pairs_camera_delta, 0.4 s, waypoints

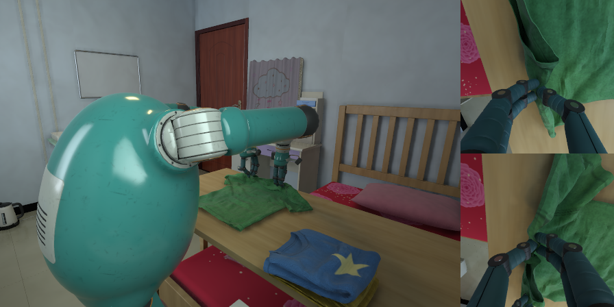R 216 127 1101, 0 94 34, -52 29 -80, 0, tips 0 -8 146, 12 5 147, -12 4 148. L 95 96 1217, 10 96 26, -84 22 -50, 0, tips 0 6 146, 12 -5 147, -12 -6 148. Base. Camera 1273, 1 -97 -24

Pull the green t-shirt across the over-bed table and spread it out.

R: position x=+26 y=+3 z=+24 rotation rx=+1.1 ry=+7.5 rz=+1.5 grip=+1 thumb thumb_x=+0 thumb_y=+18 thumb_z=-9 index index_x=+0 index_y=-13 index_z=-6 middle middle_x=+0 middle_y=-15 middle_z=-7 | L: position x=+24 y=+2 z=+28 rotation rx=-0.1 ry=-7.2 rz=-2.8 thumb thumb_x=+0 thumb_y=-18 thumb_z=-10 index index_x=+0 index_y=+14 index_z=-7 middle middle_x=+0 middle_y=+16 middle_z=-8 | base forward=+0 left=+0 turn_left=+0.0
